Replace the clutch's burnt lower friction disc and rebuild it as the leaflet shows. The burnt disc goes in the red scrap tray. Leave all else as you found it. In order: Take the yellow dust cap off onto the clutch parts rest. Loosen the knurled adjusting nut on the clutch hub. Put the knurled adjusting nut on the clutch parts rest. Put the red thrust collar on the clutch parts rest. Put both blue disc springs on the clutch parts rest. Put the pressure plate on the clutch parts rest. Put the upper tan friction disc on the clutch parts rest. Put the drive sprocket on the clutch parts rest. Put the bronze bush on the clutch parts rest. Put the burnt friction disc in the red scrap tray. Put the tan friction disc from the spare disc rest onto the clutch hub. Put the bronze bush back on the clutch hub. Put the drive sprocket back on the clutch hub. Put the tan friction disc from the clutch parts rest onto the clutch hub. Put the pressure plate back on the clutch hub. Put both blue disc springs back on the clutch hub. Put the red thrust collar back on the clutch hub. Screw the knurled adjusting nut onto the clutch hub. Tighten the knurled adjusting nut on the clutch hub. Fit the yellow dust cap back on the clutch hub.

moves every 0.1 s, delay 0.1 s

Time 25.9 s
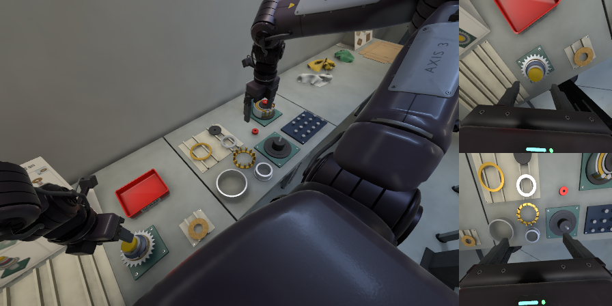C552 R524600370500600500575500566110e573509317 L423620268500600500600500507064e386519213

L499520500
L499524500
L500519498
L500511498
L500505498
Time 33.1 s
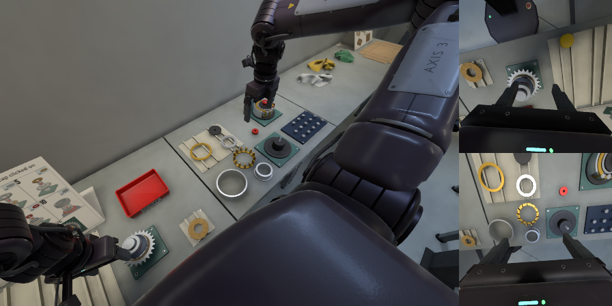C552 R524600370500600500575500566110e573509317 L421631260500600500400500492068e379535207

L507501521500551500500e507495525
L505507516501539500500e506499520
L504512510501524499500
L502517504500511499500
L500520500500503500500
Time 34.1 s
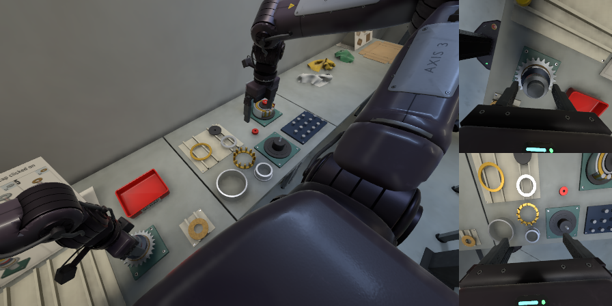C552 R524601370500600500575500566110e573509316 L424642269500600500415500552057e382538218

L500500498500500500460
L500500498500500500490
L500500498500500500490
L500500498500500500490
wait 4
L500500498500486500500
L500500498500471500500
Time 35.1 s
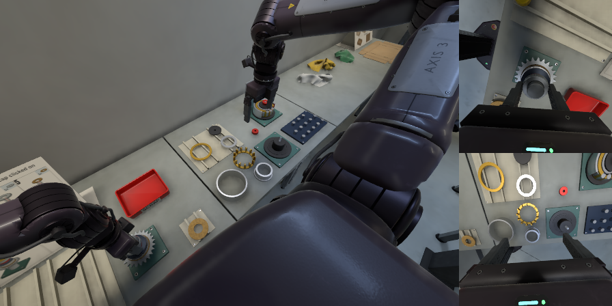C552 R524601370500600500575500566110e573509316 L424642269500600500411500546051e382539218

L500500498500457500500
L500500498500447500500e497508497
L500500498500443500500
L501500498500442500500
L501500498500443500500
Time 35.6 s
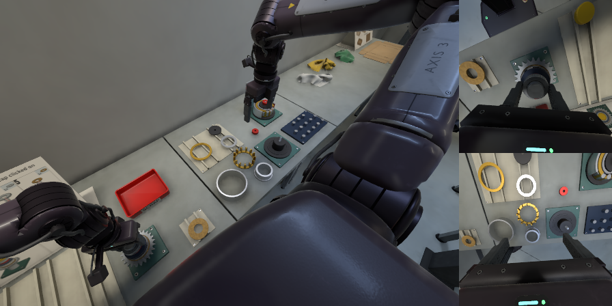C552 R524600370500600500575500566110e574509316 L423642269500600500412500453051e381544216

L501500498500444500500e499509499
L501500498500445500500e500498501
L502500498500444500500e501495503
L502500499500444500500
L502500499501444500500e501502502
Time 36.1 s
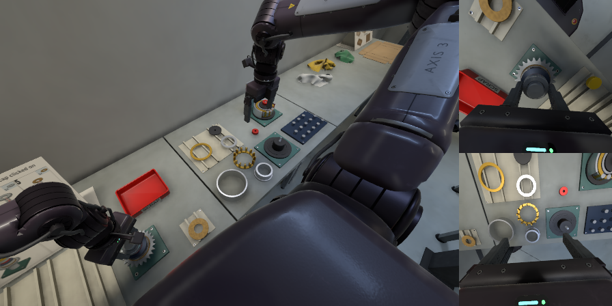C552 R524601370500600500576500566110e574509316 L423642268500600500499500400051e380546216

L502500499501444500500e501497502
L502500499500445500500
L502500500501445500500e500504500
L501500500501444500500e501497502
L501500500501444500500
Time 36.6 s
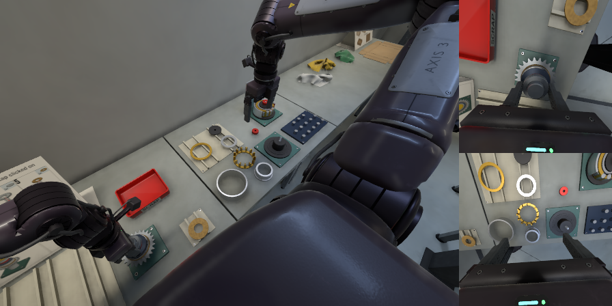C552 R524600370500600500575500566110e574509316 L424641268500600500587500451051e380544216

L501500500501444500500e500505500
L501500500501444500500e501497502
L500500500501447500511
L500500501501460500500
L500500500500475501500e500501502
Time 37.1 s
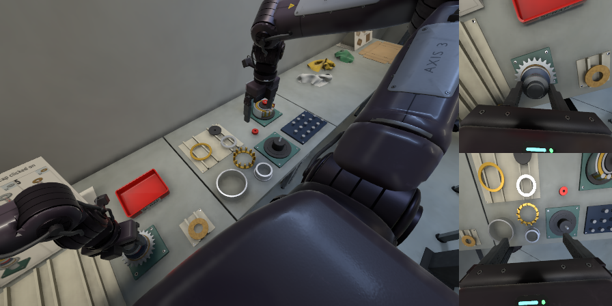C552 R524601370500600500576500566110e573509317 L424642268500600500590500544053e380546216

L499500500500489501500
L500499499501499500500
L500499499501513500500
L500499498500528500500
L500499498500541500500
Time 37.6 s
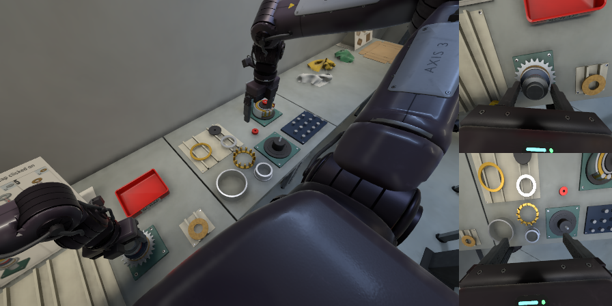C552 R524600370500600500575500566110e573509316 L424642269500600500594500534062e380545216

L500500499500549500500e502491504
L500500499500553500500
L500499499500554500500
L500499498500554500500e503490504
L500500498500553500500
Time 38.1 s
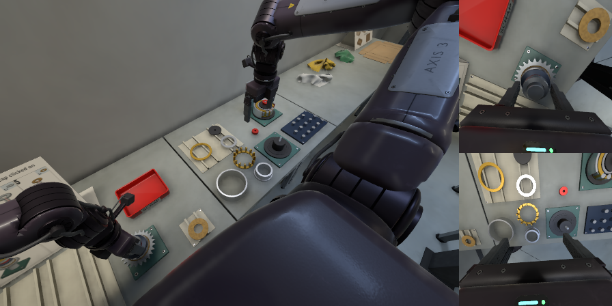C552 R524600370500600500576500566110e573509316 L424642268500600500579500439062e381540217

L500499499500553500500
L500499499500554500500e503489504
L500500499500554500500
L500500498500554500500e504488505
L500499498500554500500
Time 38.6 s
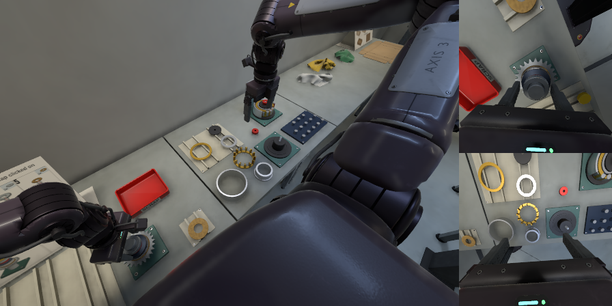C552 R524600370500600500575500566110e573509316 L423642268500600500478500402062e383534220

L500499499501553500500
L500500498501553500500e506489505
L499500498500554500500
L500499499500554500500
L500499499500554500500
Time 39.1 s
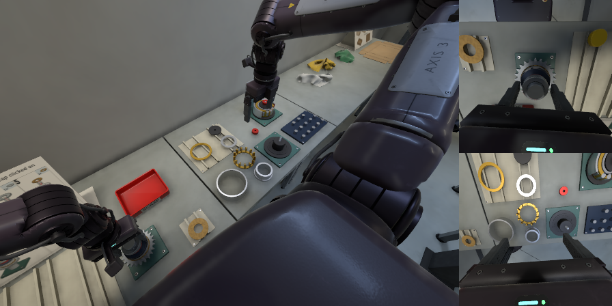C552 R524600370500600500575500566110e573509316 L424642269500600500409500459062e386528222

L500499499500553500500e501498502
L500500498500553500500
L500500498500553500500e499503500
L500499498500554500500
L500500498500554500500e499503500
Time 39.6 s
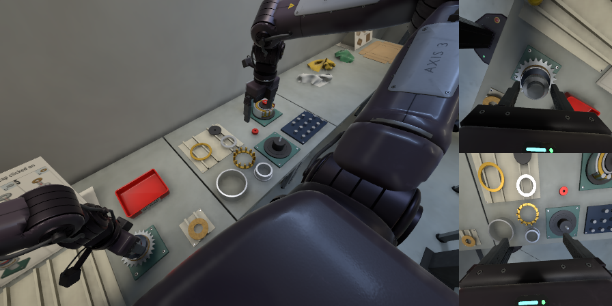C552 R524600370500600500575500566110e573509316 L424642269500600500424500565062e386527222

L500500499500554500500
L500500499500553500500e499502500
L499499499500551500460e499504500
L500499498500539500460
L500499499500524500460
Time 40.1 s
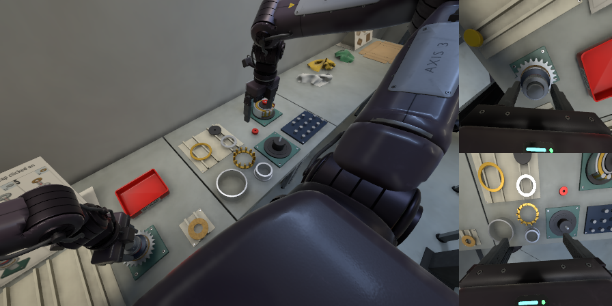C552 R524600370500600500575500566110e573509316 L424642268500600500501500600052e386527222

L500500499500511500460
L500500499500503500490
L500500499500500500490
L500500499500500500490
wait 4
L500500499500486500500
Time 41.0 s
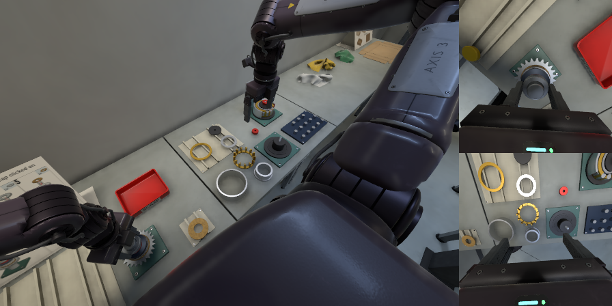C552 R524600370500600500575500566110e573509317 L424642269500600500507500600051e386527223

L500500499500471500500
L500500499500457500500
L500500499500447500500
L500500499500443500500e495512497
L500500499501442500500
